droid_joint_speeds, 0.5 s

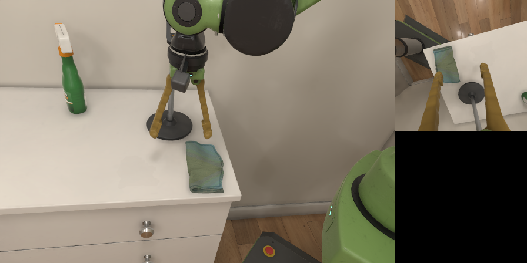R joints -28 7 133 0 89 75, 490 233 118, 0 0 -100, 74 67 0, 96. Torso joints 169. Camera 221 599 491, 41 -66 -63, -80 -60 10

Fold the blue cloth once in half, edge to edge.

done
